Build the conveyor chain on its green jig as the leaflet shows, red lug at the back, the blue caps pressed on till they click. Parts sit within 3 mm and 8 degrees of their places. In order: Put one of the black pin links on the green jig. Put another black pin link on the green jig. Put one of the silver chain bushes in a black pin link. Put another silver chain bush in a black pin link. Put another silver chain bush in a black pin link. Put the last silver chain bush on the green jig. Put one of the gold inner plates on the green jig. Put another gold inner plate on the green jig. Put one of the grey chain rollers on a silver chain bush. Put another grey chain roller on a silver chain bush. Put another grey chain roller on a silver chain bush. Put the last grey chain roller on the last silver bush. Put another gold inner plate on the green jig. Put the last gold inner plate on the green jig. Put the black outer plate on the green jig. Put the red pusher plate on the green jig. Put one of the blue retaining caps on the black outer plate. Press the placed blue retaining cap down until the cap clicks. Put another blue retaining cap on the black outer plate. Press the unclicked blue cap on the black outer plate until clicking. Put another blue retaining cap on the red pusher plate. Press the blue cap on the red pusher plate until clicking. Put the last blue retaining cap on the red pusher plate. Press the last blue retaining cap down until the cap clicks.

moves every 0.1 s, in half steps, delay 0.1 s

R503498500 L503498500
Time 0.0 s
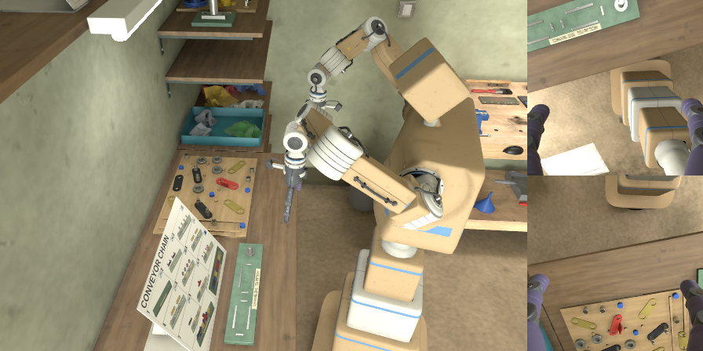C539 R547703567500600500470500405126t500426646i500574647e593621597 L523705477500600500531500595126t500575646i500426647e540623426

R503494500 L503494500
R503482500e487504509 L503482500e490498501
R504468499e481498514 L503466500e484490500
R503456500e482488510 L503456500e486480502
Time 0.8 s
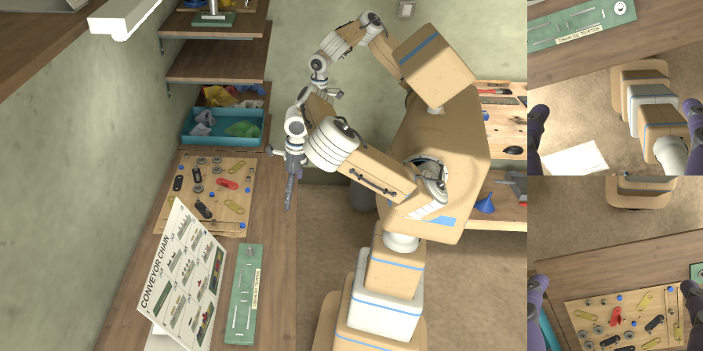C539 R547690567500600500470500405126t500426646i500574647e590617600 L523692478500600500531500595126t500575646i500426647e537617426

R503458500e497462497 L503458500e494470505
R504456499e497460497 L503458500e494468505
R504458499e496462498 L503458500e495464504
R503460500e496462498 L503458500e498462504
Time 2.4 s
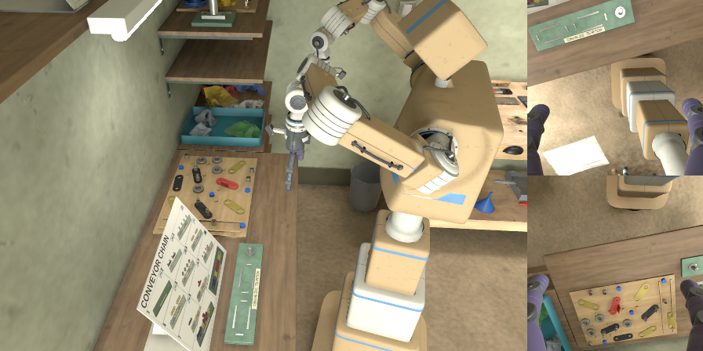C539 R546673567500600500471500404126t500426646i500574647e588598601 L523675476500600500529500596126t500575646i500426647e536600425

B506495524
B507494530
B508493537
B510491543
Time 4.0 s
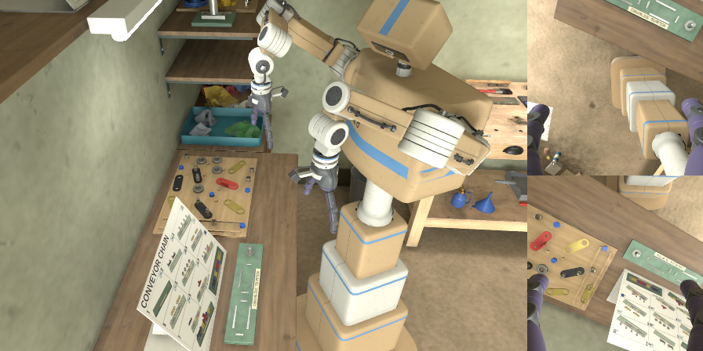C539 R497673519500600500541500409126t500426646i500574647e505598571 L539675436500600500459500591126t500575646i500426647e583600406

B520484585
B519484582
B520484583
B519485579
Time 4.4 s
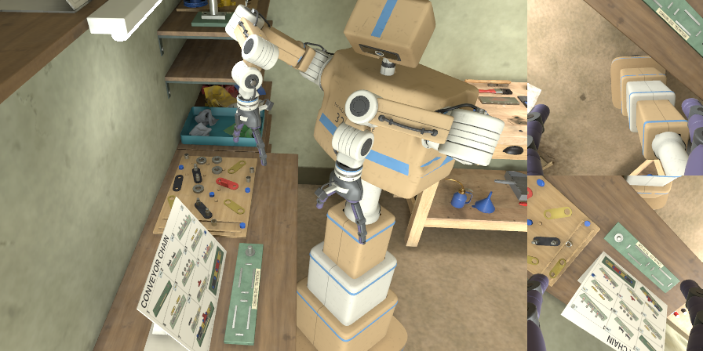C539 R489673495500600500563500422126t500426646i500574647e484598548 L550675426500600500437500578126t500575646i500426647e601600408

B519485580
B517486576
B517486573
B516486569
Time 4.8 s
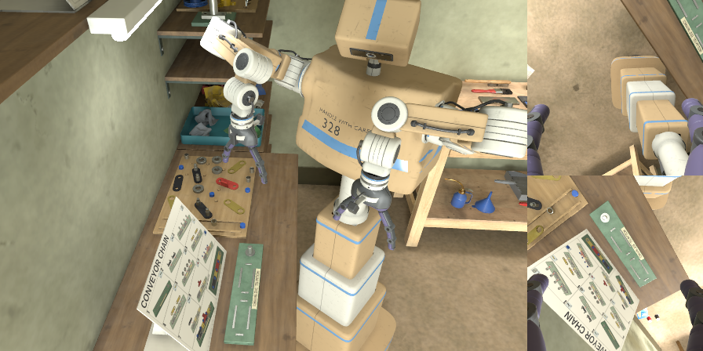C539 R488673472500600500579500439126t500426646i500574647e470598523 L564675419500600500421500561126t500575646i500426647e617600413

B515487566
B514489560
B513489556
B512490550
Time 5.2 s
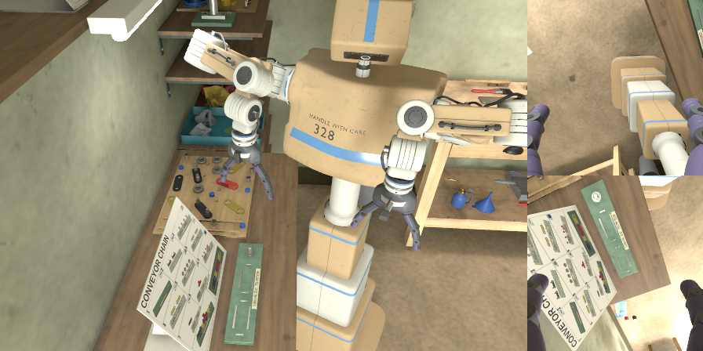C539 R490673454500600500589500455126t500426646i500574647e464598501 L575675416500600500411500545126t500575646i500426647e628600421

B511491546
B509492539
B507493533
B506495525
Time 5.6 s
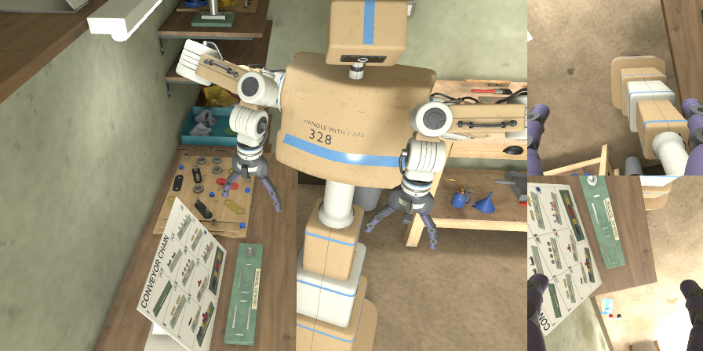C539 R494673443500600500594500466126t500426646i500574647e462598486 L583675415500600500406500534126t500575646i500426647e635600426

B505496520
B503497513
B501499506
hold
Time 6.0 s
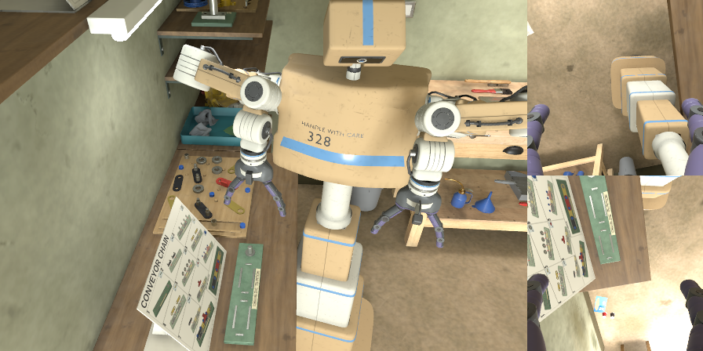C539 R495673439500600500596500470126t500426646i500574647e462598480 L585675415500600500404500530126t500575646i500426647e637600428

hold
hold
hold
R490516516500502500500t500508500i500492500e487500509
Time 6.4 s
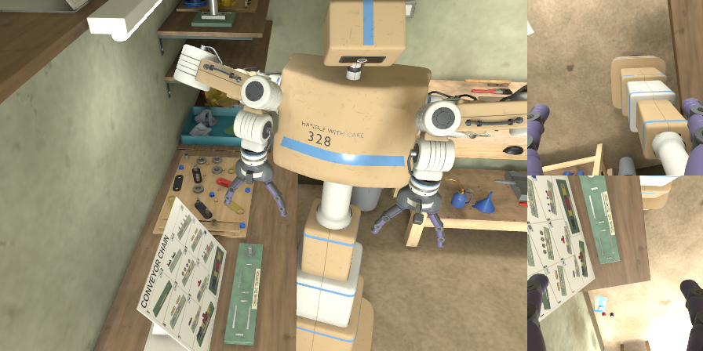C539 R495673439500600500596500470126t500426646i500574647e462598480 L585675415500600500404500530126t500575646i500426647e637600428

R481536536500506500500t500512500i500488500e472498522
R468554555500510500500t500511500i500489500e460500533
R460566567500512500500t500501501i500497501e450512533
R457574572500512500500t500508502i500485502e440530529
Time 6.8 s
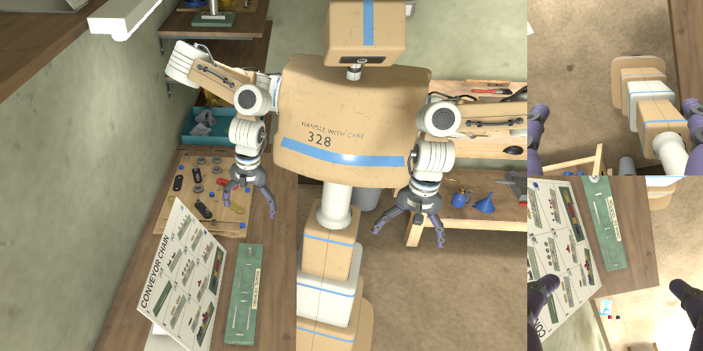C539 R489684449499600500593501464109t500437647i500562647e453599487 L585675415500600500404500530126t500575646i500426647e637600428

R458574571499514498500t500500499i500498499e440544526
R460574570500514500500t500501498e444548525
R458576571500514500500t500499499i500500499e449552526
R460572570500512500500i500503499e450558528
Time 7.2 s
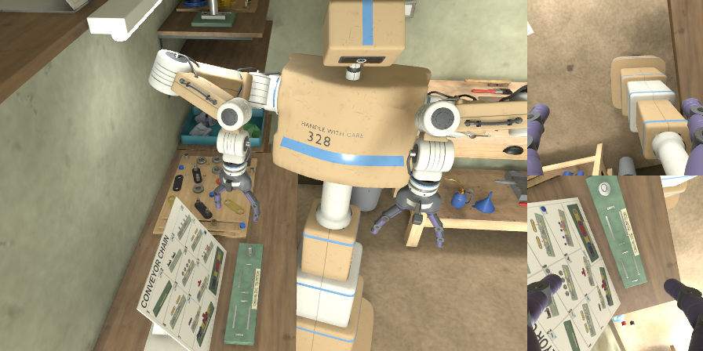C539 R480702464500600500589500455103t500439646i500558647e441609493 L585675415500600500404500530126t500575646i500426647e637600428

R461574571500512500500t500501500e450566531
R460572570500512500500
R460572572501514502500
R461570574501514502500
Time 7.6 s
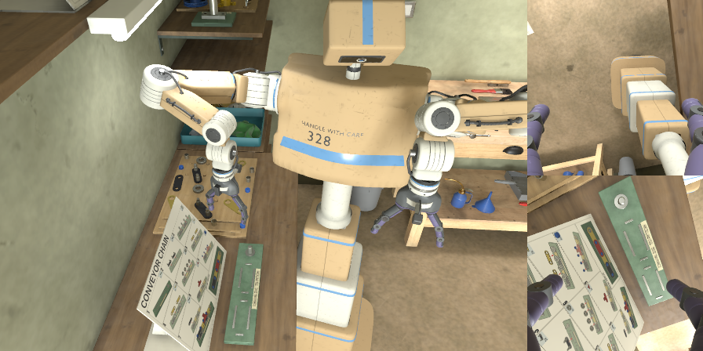C539 R472716477500600500585500447103t500440646i500559646e432620499 L585675415500600500404500530126t500575646i500426647e637600428

R461568577500512500500
R462564578498512501500e464570593
R462560581498512501500e476570606 Le494500500
R462556587500514500500e488558622
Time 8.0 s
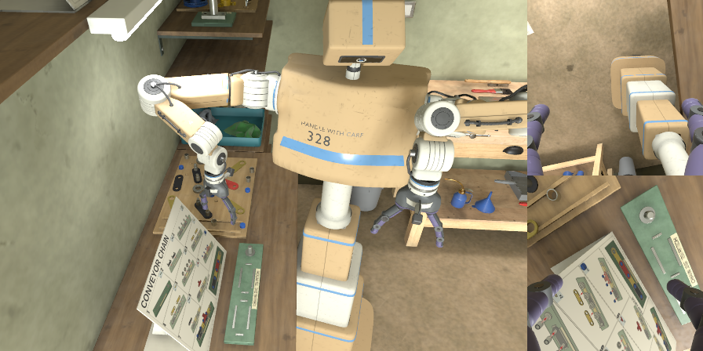C539 R463732494501600500580500439104t500440646i500560646e424635515 L585675415500600500404500530126t500575646i500426647e637600428

R463552588500514500500e501538629
R464550590498514501500e513522627
R464544593500512503500e519500616
R465542597501512502500e527486604
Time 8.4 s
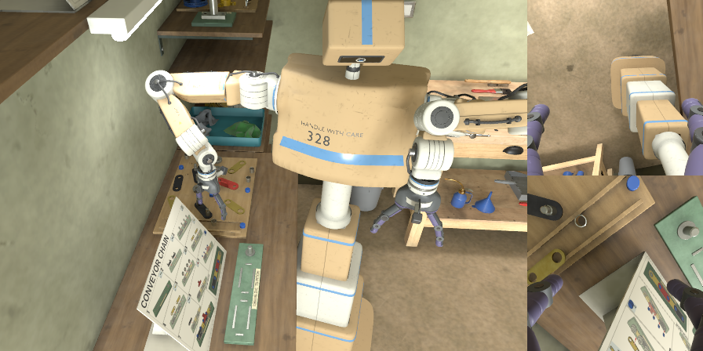C539 R454744513501600500573499431104t500440646i500560646e423644544 L585675415500600500404500530126t500575646i500426647e637600428

R465536600500514500500e531472587
R467536598498514501500e525466565
R465536597498512501500e517468535
R467542593498512501500e501476502
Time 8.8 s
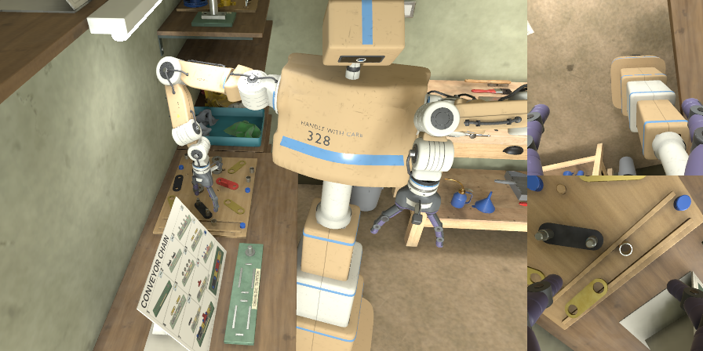C539 R446753534500600501565500424104t500440646i500560646e429639563 L585675415500600500404500530126t500575646i500426647e637600428

R472548586498512501500e490500479
R480548560498510501500e484522466
R489544533498508501500e484534464
R499524514e489526475
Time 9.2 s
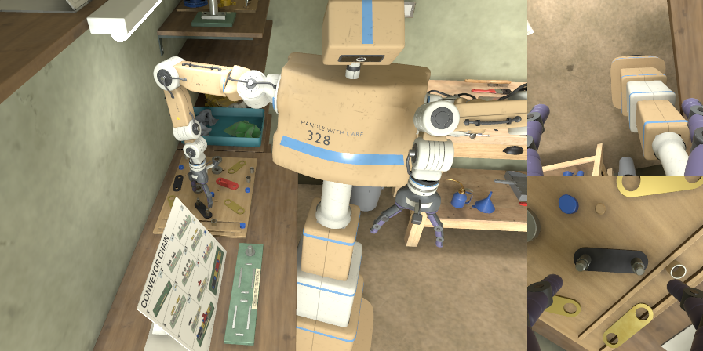C539 R440764550500600500559500419104t500440646i500560646e428638559 L585675415500600500404500530126t500575646i500426647e637600428

R504506505
R504498502
hold
hold
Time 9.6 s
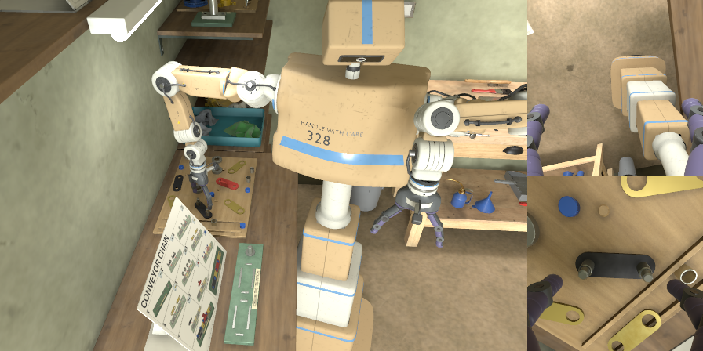C539 R440767551500600500558500419104t500440646i500560646e427641556 L585675415500600500404500530126t500575646i500426647e637600428

hold
R503496500
R504494502
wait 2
R503498500
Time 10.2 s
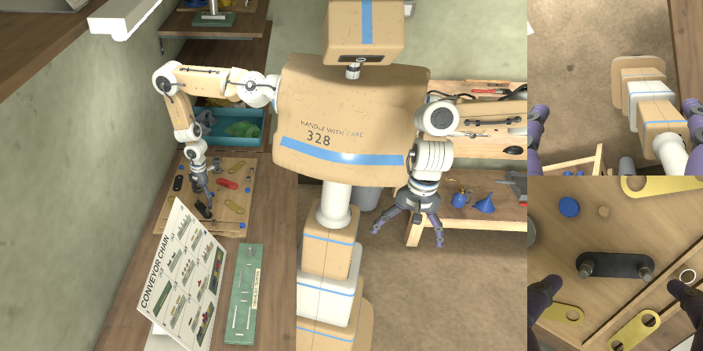C539 R440766551500600500558500419104t500440646i500560646e427641557 L585675415500600500404500530126t500575646i500426647e637600428

hold
R501506502
R500518500
R500530500
R500538500500502500500
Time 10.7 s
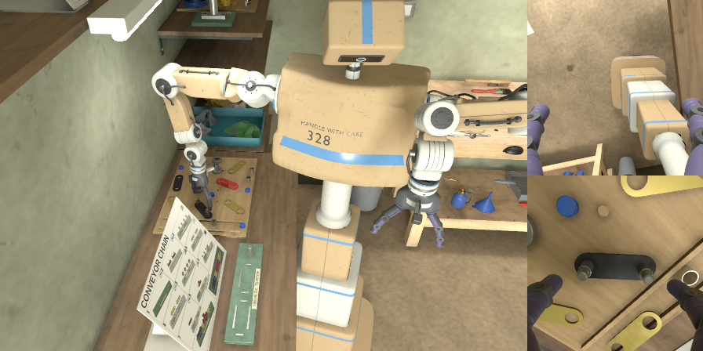C539 R440768551500600500558500419104t500440646i500560646e426643555 L585675415500600500404500530126t500575646i500426647e637600428

R503536500t500512500i500488500
R503526500t500506501i500491502e502528490
R503514500t500503500i500496500e502514499
Rt500496500i500497500
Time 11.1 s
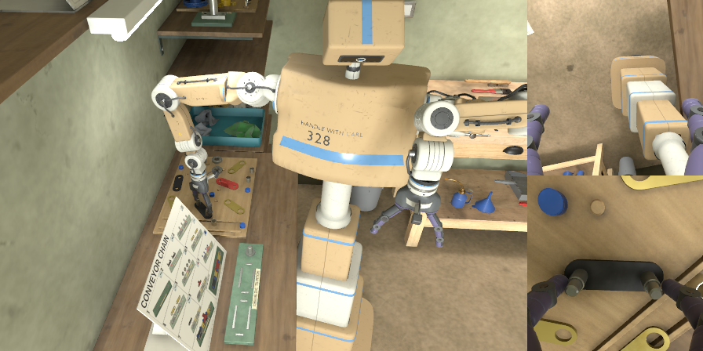C539 R439776550500600500558500418090t500447646i500553647e426651550 L585675415500600500404500530126t500575646i500426647e637600428

Rt500506500i500483499
Rt500518500i500470497
Rt500524499i500465495
hold
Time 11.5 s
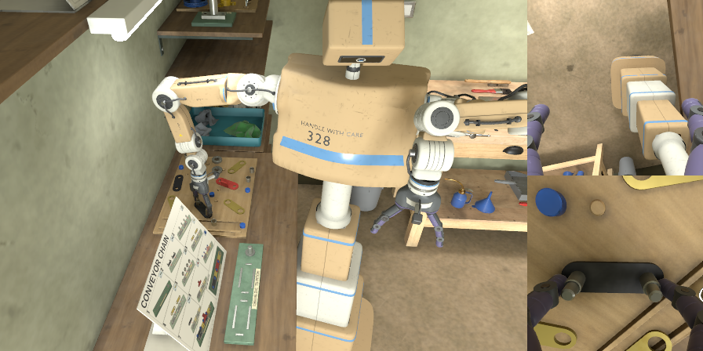C539 R439777551500600500558500418086t500446646i500548647e426652550 L585675415500600500404500530126t500575646i500426647e637600428

Rt500527498i500464494
hold
Rt500525498i500465494
Rt500524498i500466494
Rt500523499i500468495
R501486502t500521499i500470496
R501468502t500520499i500471496
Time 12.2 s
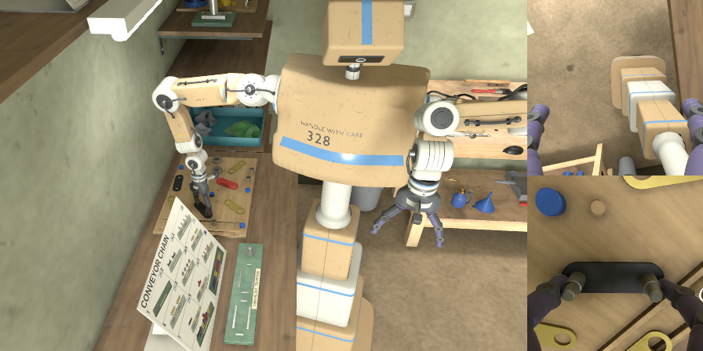C539 R439777551500600500558500418085t500446646i500548647e426652550 L585675415500600500404500530126t500575646i500426647e637600428

R514452488500502500500i500472496
R535446467500508500500t500519499
R552456444500512500500i500473497
R563476429500514500500
